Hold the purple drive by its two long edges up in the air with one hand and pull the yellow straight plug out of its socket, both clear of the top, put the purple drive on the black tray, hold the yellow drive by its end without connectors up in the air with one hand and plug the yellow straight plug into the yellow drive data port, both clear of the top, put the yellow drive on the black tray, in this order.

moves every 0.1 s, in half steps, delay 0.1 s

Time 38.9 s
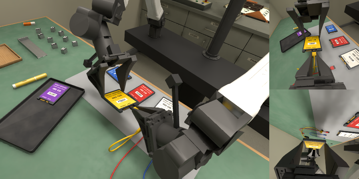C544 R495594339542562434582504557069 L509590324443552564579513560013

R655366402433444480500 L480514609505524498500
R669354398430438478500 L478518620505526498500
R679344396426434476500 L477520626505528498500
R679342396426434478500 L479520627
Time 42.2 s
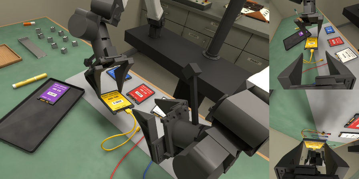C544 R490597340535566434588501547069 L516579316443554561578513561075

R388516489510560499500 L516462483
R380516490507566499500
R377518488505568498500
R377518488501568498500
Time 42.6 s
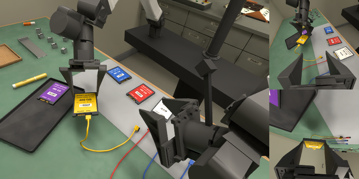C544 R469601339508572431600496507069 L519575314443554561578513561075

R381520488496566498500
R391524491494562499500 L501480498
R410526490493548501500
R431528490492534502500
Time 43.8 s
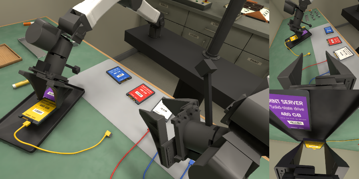C544 R442611337472571435589493454069 L519575314443554561578513561075

hold
hold
hold
hold
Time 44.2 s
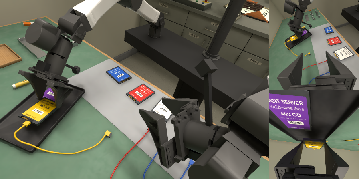C544 R442611337472571435589493454069 L519575314443554561578513561075

hold
hold
hold
hold
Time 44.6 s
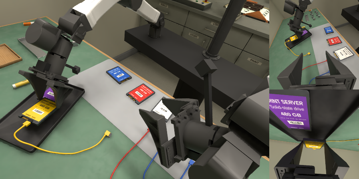C544 R442611338472571435589493454069 L519575314443554561578513561075

hold
hold
R493516496500500500500
R491526495503500499500
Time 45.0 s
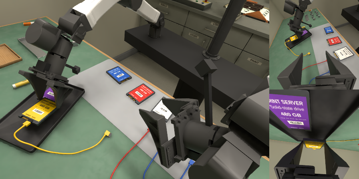C544 R442611337472571435589493454069 L519575314443554561578513561075

R489530494
R488522493 L501480498
R489516492
R487518491498498504500
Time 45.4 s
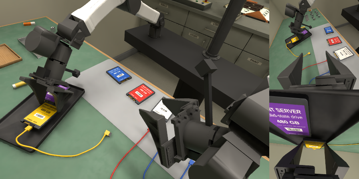C544 R441616337473573437589493454069 L519575314443554561578513561075

R490528497
R496528500502500501500
R500526504
R499526506
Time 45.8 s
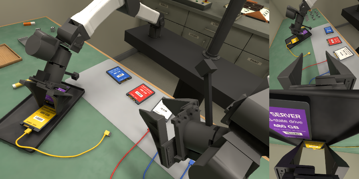C544 R440618336473572436589494455069 L519575314443554561578513561075

hold
hold
hold
hold
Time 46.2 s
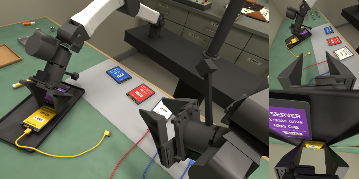C544 R440618336473572436589494455069 L519575314443554561578513561075

hold
hold
hold
hold
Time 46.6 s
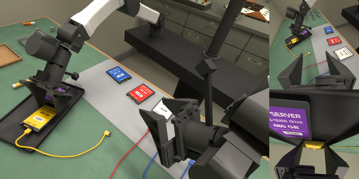C544 R440618336473572436589494455069 L519575314443554561578513561075

R502528508506500497509
R503528511508500498509
R503526511509500496509
R501528514511500497509
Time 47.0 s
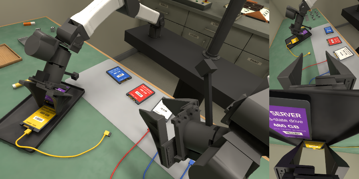C544 R440619336473573437589494455069 L519575314443554561578513561075

R503526511509500496509
R497518510505502498509
R498510504502500501509
R496502500501500503509
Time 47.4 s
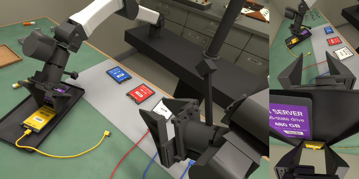C544 R441622338476577441589493455070 L519575314443554561578513561075

R496498500499500502509
R495504504502502501509
R497500501501500503509
R498510508503500499509
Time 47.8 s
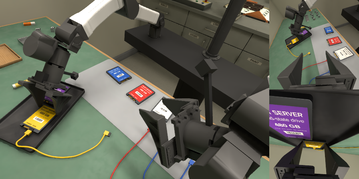C544 R441621337475575439589494455070 L519575314443554561578513561075

R501516510504500497509
R507522513506500497509
R509528516509500496509
hold
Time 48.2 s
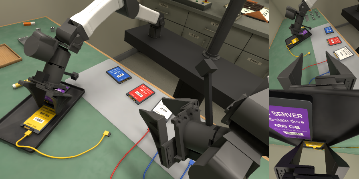C544 R440619336473573437589494455070 L519575314443554561578513561075

hold
R508528518509502496510
hold
R509530521510500494500
R514530521
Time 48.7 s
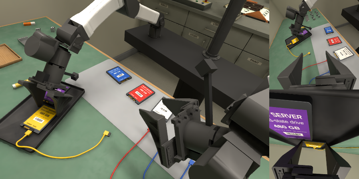C544 R439618335472572437589495455075 L519575314443554561578513561075

R511510513507500495500
R501484507503500499500
R503466504502500501500
R503440499498500504500
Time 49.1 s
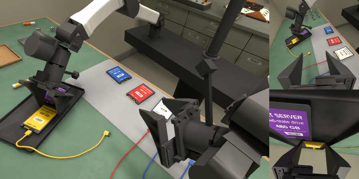C544 R441618337475575439589494455075 L519575314443554561578513561075

R499414497493500505500
R502404501
R509414505496498503500
R509416505494498503500
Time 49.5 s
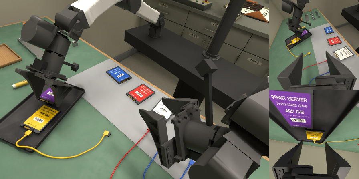C544 R441607337473574438589494455075 L519575314443554561578513561075

R511424506
R512442507495498502500
R509460509
R511478508
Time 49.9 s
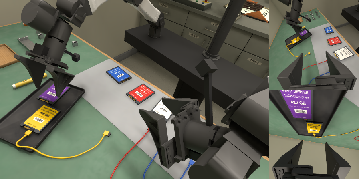C544 R442595338472570434589494456075 L519575314443554561578513561075

R507488504501500498500
hold
hold
R502490501
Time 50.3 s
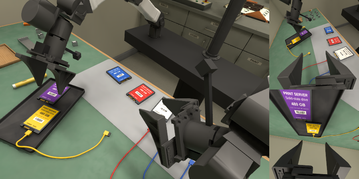C544 R443594339472570435590494456075 L519575314443554561578513561075

hold
hold
hold
hold
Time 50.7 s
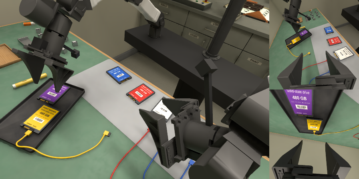C544 R443594339473571435589494456075 L519575314443554561578513561075

hold
hold
hold
hold
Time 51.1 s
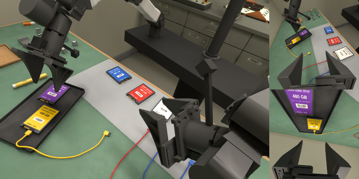C544 R443594339473571435589494456075 L519575314443554561578513561075

hold
hold
hold
hold
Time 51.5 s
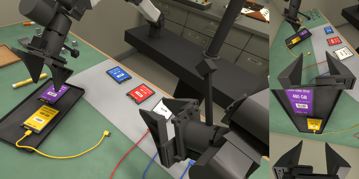C544 R443594339473571435589494456075 L519575314443554561578513561075

done
